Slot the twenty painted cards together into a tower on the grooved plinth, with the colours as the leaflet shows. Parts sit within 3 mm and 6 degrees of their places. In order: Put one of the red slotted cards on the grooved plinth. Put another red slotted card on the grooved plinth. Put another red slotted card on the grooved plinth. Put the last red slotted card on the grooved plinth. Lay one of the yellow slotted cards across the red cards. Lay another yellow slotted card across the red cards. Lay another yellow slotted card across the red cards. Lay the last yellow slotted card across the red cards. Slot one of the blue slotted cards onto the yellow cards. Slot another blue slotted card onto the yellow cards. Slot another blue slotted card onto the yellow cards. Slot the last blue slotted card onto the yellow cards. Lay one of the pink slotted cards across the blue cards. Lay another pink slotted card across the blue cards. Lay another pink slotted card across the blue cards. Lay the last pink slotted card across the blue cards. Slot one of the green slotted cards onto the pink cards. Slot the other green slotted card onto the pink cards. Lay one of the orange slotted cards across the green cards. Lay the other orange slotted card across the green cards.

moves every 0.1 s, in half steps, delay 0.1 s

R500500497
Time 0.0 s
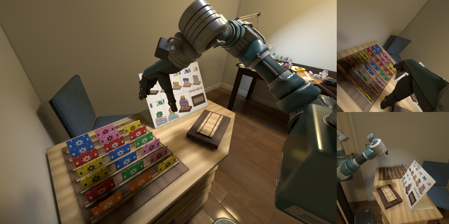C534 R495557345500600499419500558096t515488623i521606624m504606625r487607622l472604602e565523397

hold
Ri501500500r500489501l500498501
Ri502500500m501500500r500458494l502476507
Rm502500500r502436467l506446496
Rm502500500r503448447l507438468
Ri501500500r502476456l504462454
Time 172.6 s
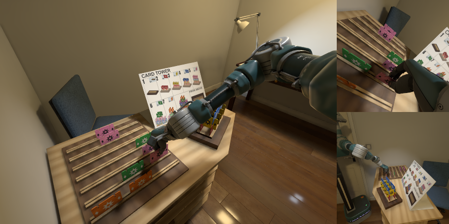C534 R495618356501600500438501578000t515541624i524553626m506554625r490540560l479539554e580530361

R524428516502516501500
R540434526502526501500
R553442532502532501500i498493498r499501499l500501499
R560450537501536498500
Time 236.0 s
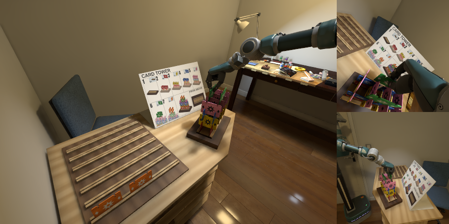C534 R556578414494600503419493559000t515539624i524551626m507552625r490543556l478542550e624504336

R499504497
R499502497
hold
R499500497
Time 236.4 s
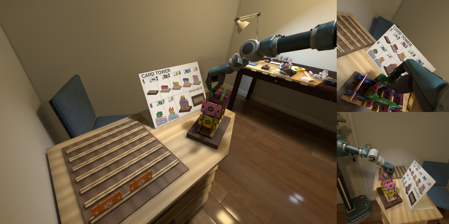C534 R556579414494600503419493558000t515539624i524551626m507552625r490543556l478542550e623505336

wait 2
Rt501507498i499496499m499497499
R499498497t500499500i500499500m500499500
R499496497i500501500m500501500
R499496497t500499500i500502500m500502500
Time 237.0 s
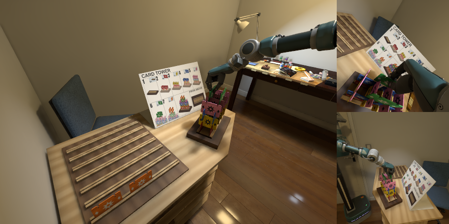C534 R556579414494600503419493558000t515538625i525551626m506553625r490543556l478542550e623505336

R499496497t500499499i501506501m500503499
R499494497t500498499i500504500m500503499
R499486497t500492499i502516499m500508500r500500503l500499503
R499474497t500493500i500514500r500499504
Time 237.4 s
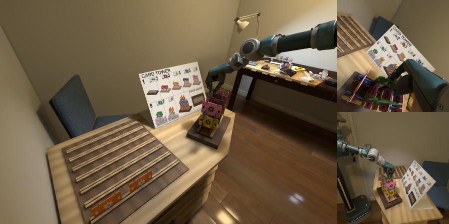C534 R556578414494600503419493558003t515536624i524551626m507556624r490543556l478542551e624504335

R497462497t500496501i500510500m500505501r500498507l501498506
R494454494t500500501i499502500l500499503
R489460484500502500500r500500504l501498503
R478476472i500499499r500500502l501499503
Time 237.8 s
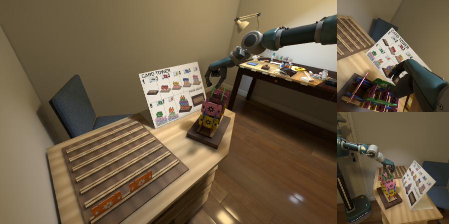C534 R555570413494600503419493559018t515530625i524563626m507562625r490541563l478540556e624501333

R463494458501504498500r500500502
R451508444499506497500r500500502
R442522432498506499500r500500502l500500501
R437532424500506500500
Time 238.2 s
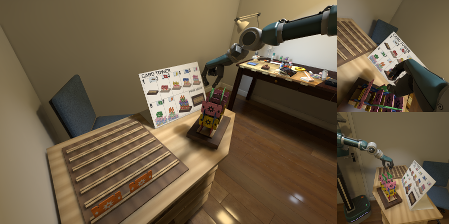C534 R547570403496600503421495561017t515531625i524563625m507562625r490541565l479539559e621492333

R435538422501508498500l500500501
R431544414494508498500
R430546414494506500500
R428544417499506502500
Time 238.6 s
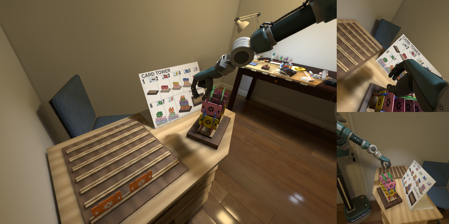C534 R533578386498600501424498565017t515531625i524563625m507562625r490541566l479539560e609482337

R435540424502508501500
R437540422501508498500
R432542420501506498500
R430542420501506498500
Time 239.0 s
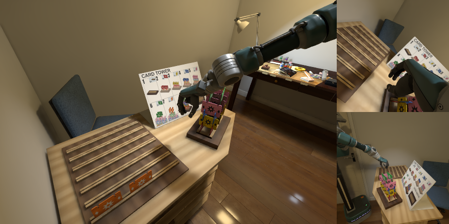C534 R520586372497600502427497569017t515531625i524563625m507562625r490541566l479539560e610498344

R431542420499506497500
R433540421498506499500
R435540422500508500500
R435540422501508498500
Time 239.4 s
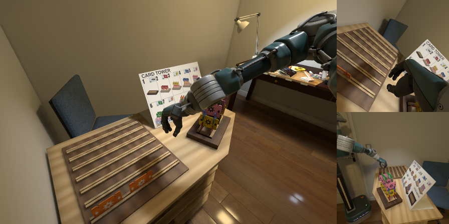C534 R505596355498600501431498572017t515531625i524563625m507562625r490541566l479539560e597516355

R435542422501506498500
R435542422501506498500
R442540428498506499500
R449534437498506499500
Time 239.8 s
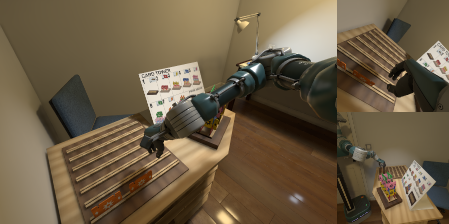C534 R490605338500600501435499576017t515531625i524563625m507562625r490541566l479539560e577539360

R462530449
R472524463500502500500
R486518479
R495508490
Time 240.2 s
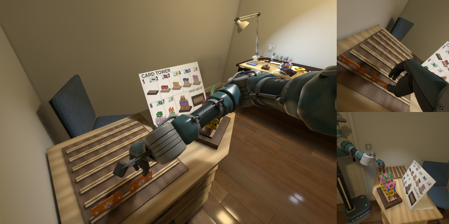C534 R480613327500600500438500578017t515531625i524563625m507562625r490541566l479539560e563554356

hold
R501500498
hold
hold
hold
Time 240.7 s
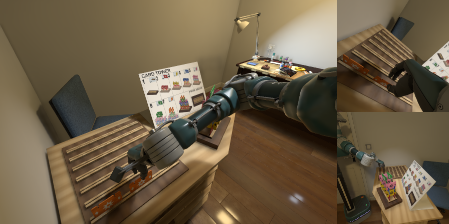C534 R480614326500600500437500578017t515531625i524563625m507562625r490541566l479539560e562554356

R503506499
R503518499502500501500
R503528499t500506500i500495500m500495500
R503532499
R501530496t500506500i500495500m500495500
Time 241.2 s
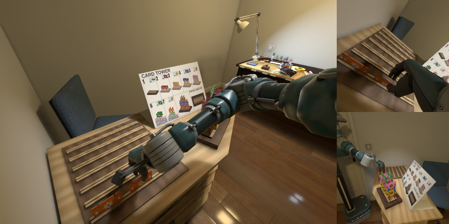C534 R480618327500600500437500578012t515533625i524561626m507560625r490541566l479539560e563556355

R501520496t500506500i500494500m500495500
R501512496t500505500i500495500m500495500
R501506498t500506500i500494500m500495500
R501502498t500504499i499498499m500499499
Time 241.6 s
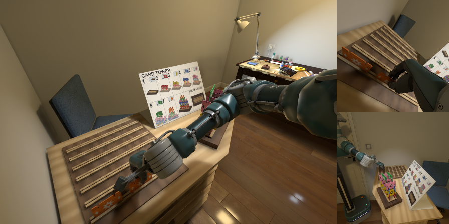C534 R480622326500600500437500578001t515539625i524555626m507555625r490541566l479539560e563558355

Rt501509497i499497498m499498498r500500498l500500499
Rt501513494i498495497m499496497r500500497l501500497
Rt502514494m499494497
Ri498493498r500500497l501501497
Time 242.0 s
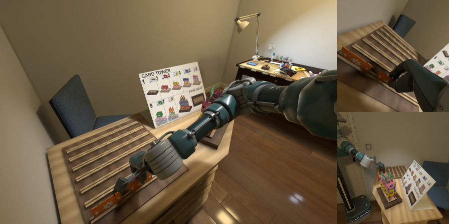C534 R480623326500600500437500578000t515541624i524554625m506554625r490541565l479539559e563558354

Rr500500497l501500497
hold
R501492498r500500497l500500498
R501476498
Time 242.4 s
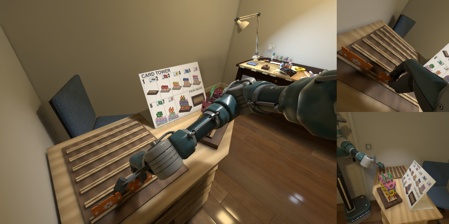C534 R480623326500600500437500578000t515542624i523554626m506554625r491541561l480539555e563558355

R503456499r499500497l500500498
R504440499500502500500
R510432508500506500500r500501498l500501498
R522428522501510498500
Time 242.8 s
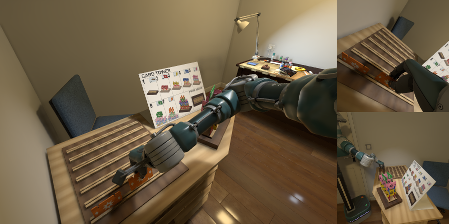C534 R481614327500600500438500578000t515542624i523554626m506554625r490540558l479539553e563555356

R538432538501516498500
R555436552502524501500r499501499l500501499
R564442561502530501500
R569450565501532498500
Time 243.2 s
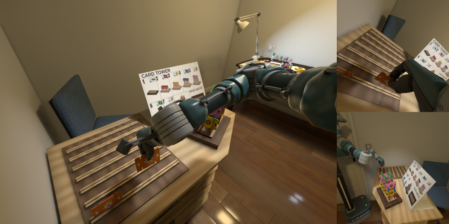C534 R488599335500600501448499586000t515542624i523554626m506554625r490542557l479540551e571545359

R570456568501532498500r500501499l500501500
R572456570503532499500
R572456570503532499500
R570456569503534499500
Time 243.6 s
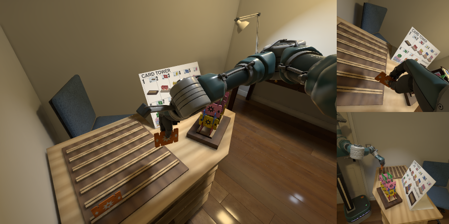C534 R506588352500600502473498596000t515542624i523554626m506554625r490543556l478542551e590524358

R570456569502534501500
R572454570502532501500
R572454570501532498500
R570456569501532498500
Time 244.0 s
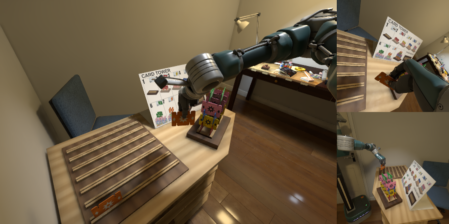C534 R519580366500600502495498600000t515542624i523554626m506554625r490543556l478542551e600511354

R570456569503534499500
R572456570502534501500
R572456570502532501500
R572456570503532499500
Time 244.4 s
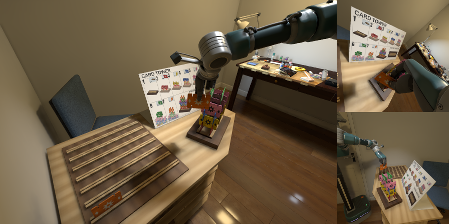C534 R537569384501600503523497597000t515542624i523554626m506554625r490543556l478542551e611498344

R568460567503532499500
R563466563503530499500
R554474554503526499500
R542486544503520499500
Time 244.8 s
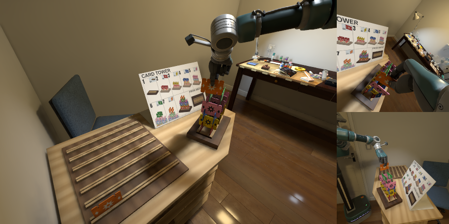C534 R550561397502600503542496590000t515542624i523554626m506554625r490543556l478542551e614495341

R530500529501514498500
R516510514500508500500
R505512504
hold
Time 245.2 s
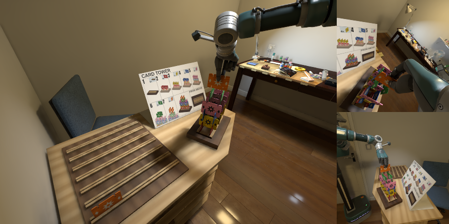C534 R557561404502600503552496585000t515542624i523554626m506554625r490543556l478542551e614494340

hold
hold
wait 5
R501498496
hold
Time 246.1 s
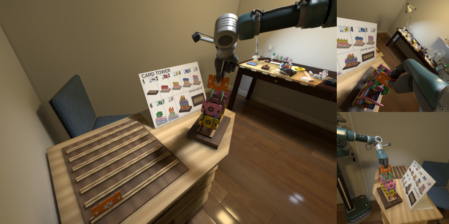C534 R557562405502600503553496585000t515542624i523554626m506554625r490543556l478542551e614494341

hold
R501500498
hold
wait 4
R501500496504500499500
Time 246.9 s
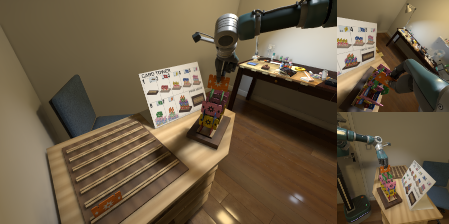C534 R558562405502600503553496585000t515542624i523554626m506554625r490543556l478542551e614494340

R503502492509500499500
R503504491509500499500
R502508494
R499510496
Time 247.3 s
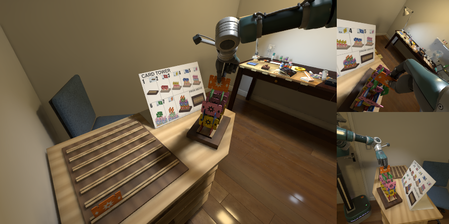C534 R558563404503600508553491585000t515542624i523554626m506554625r490543556l478542551e614493340

R499510497
R499510497502498501500
R499510497
R499508496
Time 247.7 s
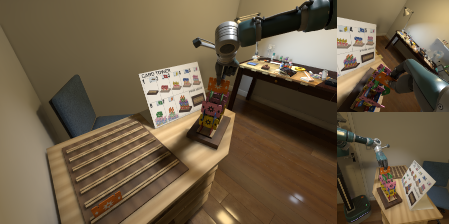C534 R558565404503600509552491585000t515542624i523554626m506554625r490543556l478542551e614494340

R501510498
R501510498
R499510497
R499508497
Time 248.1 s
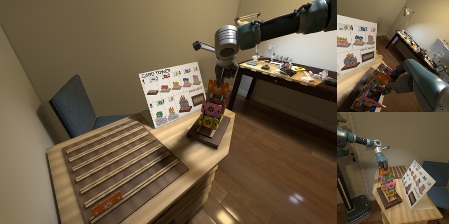C534 R558568404503600509552491585000t515542624i523554626m506554625r490543556l478542551e614494340

R498508499t501513495m500495498
R498508499
R499506497
hold
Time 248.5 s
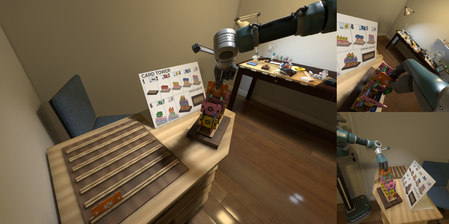C534 R558570404503600509552491585000t514542624i523554626m506554625r490543556l478542551e613495341

R501502496
hold
hold
R499498497
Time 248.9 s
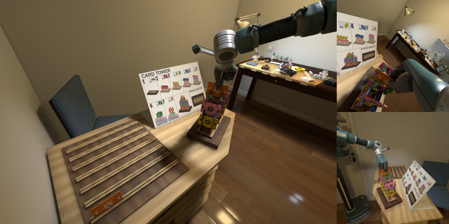C534 R558570404503600509552491585000t514542624i523554626m506554625r490543556l478542551e613495341

hold
hold
R498498499
hold
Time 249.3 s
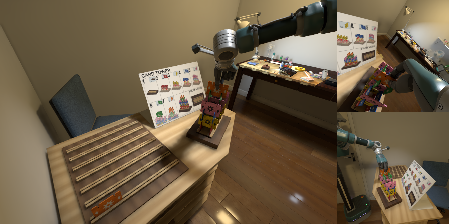C534 R558570404503600509552491585000t514542624i523554626m506554625r490543556l478542551e613495341

R496498499t501506498i500497499m500497499
R496496499t501500500i500499500m500499500
Rt500499500i500501500m500501500
R501496498t500499500i499502500m500502500
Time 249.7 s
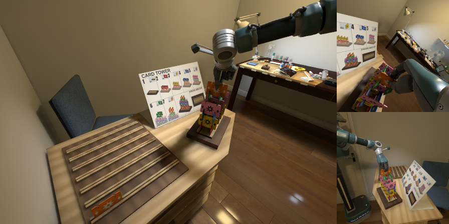C534 R557570405503600509552491585000t515540624i524554626m506555625r490543556l478542551e613495342

R501494496t500499500i500503500m500503500
Rt500498500i500503500m500503500
R499488497t500493500i500507500m500507500r500499502l501498502
R498474499t500493500m500505500r500498506l501497503
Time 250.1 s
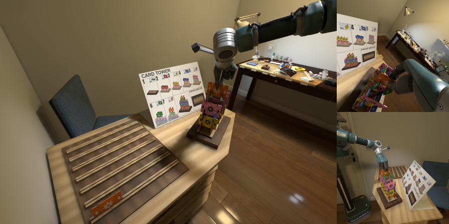C534 R558568405503600509552491585007t515537624i523558626m506559625r490542556l478541551e613495341

R497464497i500504500r500499505l500498505
R494460492500498500500t500497500m500501500r500499503
R485468482500494500500r500500502l500500502
R472484470498490499500r500500502l501500502
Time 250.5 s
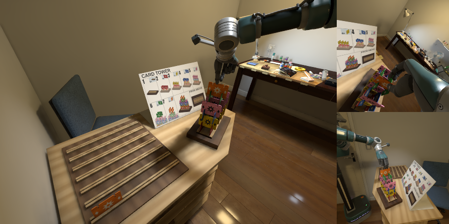C534 R556561403502600509550491586016t515532624i523562626m506562625r490541562l478539556e614493340

R458502456498486499500r500500502
R444516446498480499500r500500502
R437526437498478499500r500500502l500500502
R430534431498476499500r500500502
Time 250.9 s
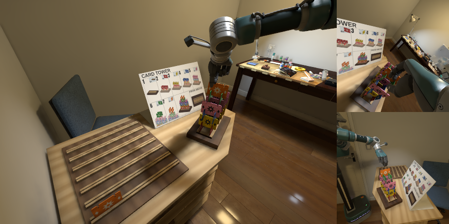C534 R547563394502600508540492591016t515531624i523562626m506562625r490541564l479539558e613495341

R427538427498474499500l500500502
R427540427498474499500r500499501
R427540427498474499500
R428540426498474499500
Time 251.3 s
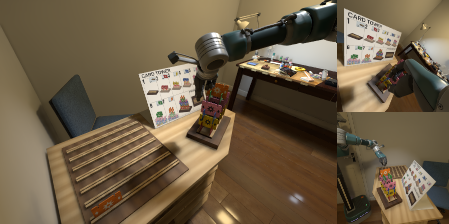C534 R531571379501600508522492597016t515531624i523562626m506562625r490540566l478539560e606502349

R428538426497474501500
R427540427496474501500
R427538427496474499500
R427538427498474499500
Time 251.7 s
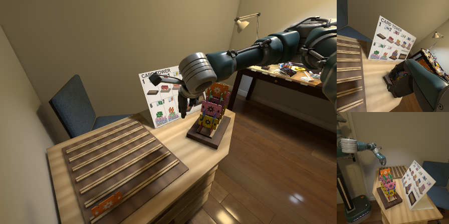C534 R514580363501600505502494600016t515531624i523562626m506562625r490540566l479539560e594517357

R427540427497474501500
R430540426497474501500
R430538426498474499500
R427538427498476499500
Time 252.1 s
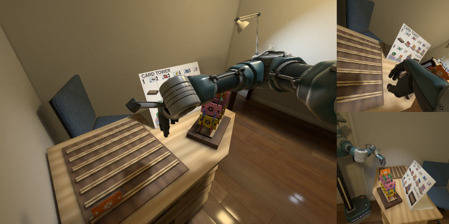C534 R496590346500600504480497598016t515531624i523562626m506562625r490540566l479539560e574543359

R427540427498476499500
R430538426499474502500
R430538426499474502500
R429538428497474501500
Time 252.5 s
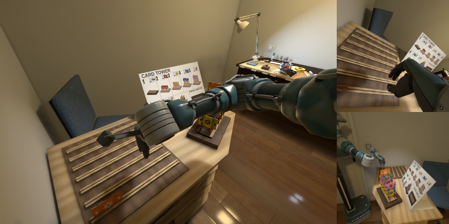C534 R482598332500600503464497593016t515531624i523562626m506562625r490540566l479539560e561555356

R429538428498474499500
R431538429498474499500
R435536434497476501500
R444534441497480501500
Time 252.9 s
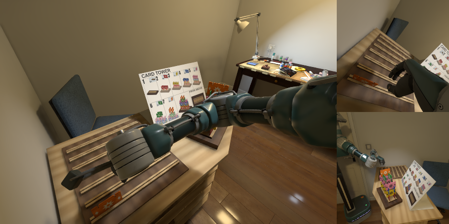C534 R465608315501600501445500583016t515531624i523562626m506562625r490540566l479539560e543568346

R458528455499486502500
R471522467499490502500
R484516480499494502500
R494508492
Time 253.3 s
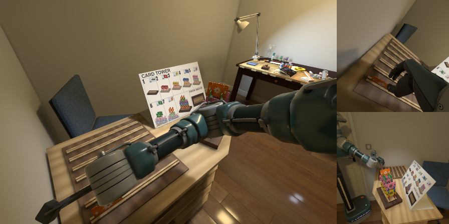C534 R458613308501600500438500579016t515531624i523562626m506562625r490540566l479539560e538571342

R501504498500498500500
hold
hold
hold
R501506496
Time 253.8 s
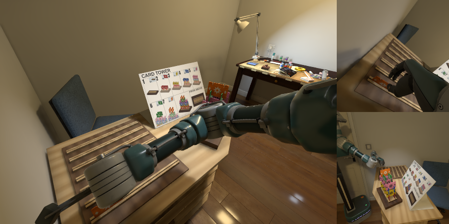C534 R457614308501600500437500578016t515531624i523562626m506562625r490540566l479539560e537571341

R504518495499500502500
R504528495t500505500i501494500m500495500
R503534497
R501532498i500493499m500495500
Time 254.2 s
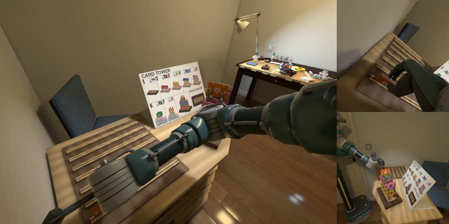C534 R458618308500600500437500578012t515533624i524560626m506560625r490540566l479539560e539573341

R501522498t500505500i500493499m500495500
R501512498i500494500m500495500
R501506496t500504500m500495500
Rt500501500i499499500m500499500
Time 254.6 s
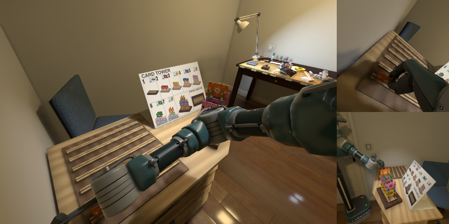C534 R458623308500600500437500578000t515538625i525553626m506553625r490540566l479539560e540575340

Rt501506498i498497498m500498499r500500499l500500499
R501502498t502511496i498495497m499497497r500500497l501500497
Rt502513495i498494497m499495497
Rr500500497
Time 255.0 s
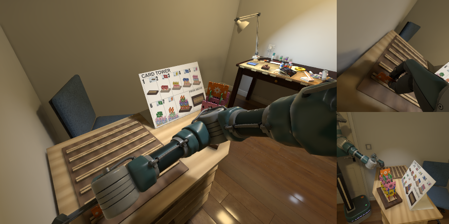C534 R458623308500600500437500578000t515540624i523553625m506553625r490540564l479539558e540575339

Rt502512496i499493498m500495498r500500497l501500497
hold
R501490498r500500497
R501476498r500500497l500500498
